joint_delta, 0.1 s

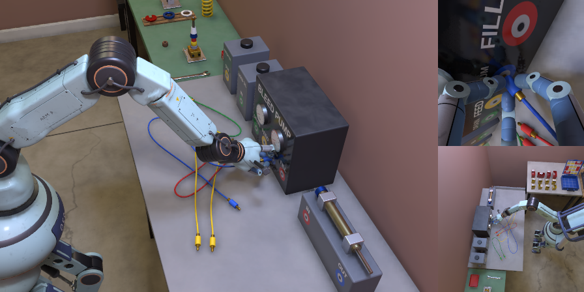R joints 3 42 96 -64 -27 -114, 680 60 912, 69 36 -63, -71 12 -70, 14, tips 0 -16 145, 14 6 146, -13 3 144. Torso joints 278. Base. Camera 363 -894 1931, 13 70 -70, 99 -17 1

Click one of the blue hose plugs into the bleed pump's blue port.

R500497503492501507505t500497501i501501500m499501500 B500500500
